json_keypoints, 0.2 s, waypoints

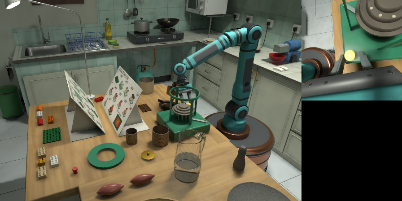R 584 -69 85, 11 51 -85, 98 -21 0, 43. Base. Camera 1624 792 811, -57 -67 -47, -76 65 1
{"arm": {"points": [570.7, -130.8, 187.2, 553.0, -62.6, 85.1, 614.7, -75.9, 85.0]}, "base": [0.0, 0.0, 0.000]}

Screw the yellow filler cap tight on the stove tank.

{"arm": {"points": [596.3, -131.0, 187.3, 553.0, -74.8, 85.5, 614.9, -62.3, 85.7]}}
